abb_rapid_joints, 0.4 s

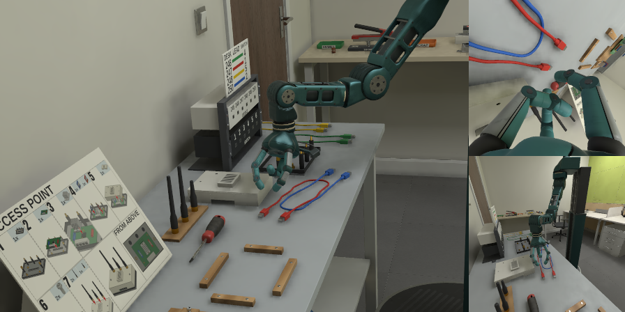R joints -66 37 63 1 -99 -38, 256 555 862, -17 65 -74, -18 72 67, 34, tips 0 29 106, 20 12 152, -20 12 152. Torso joints 684. Base. Camera -857 1804 1556, 66 -67 -34, -73 -68 -8
MoveAbsJ [-66.2,37.4,62.9,1.2,-98.8,-37.8], vmax, fine, tool0;
g_MoveTo 34.4;
Set_thumb [0.0,29.4,106.5];
Set_index [20.4,11.8,152.3];
Set_middle [-20.4,11.8,152.3];
Set_torso [683.6];
Set_base [0.0,0.0,0.0];

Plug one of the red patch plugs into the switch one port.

MoveAbsJ [-67.7,44.1,40.5,1.2,-83.1,-37.2], vmax, fine, tool0;
g_MoveTo 34.5;
Set_thumb [0.0,29.1,106.5];
Set_index [20.6,11.6,152.3];
Set_middle [-20.6,11.6,152.3];
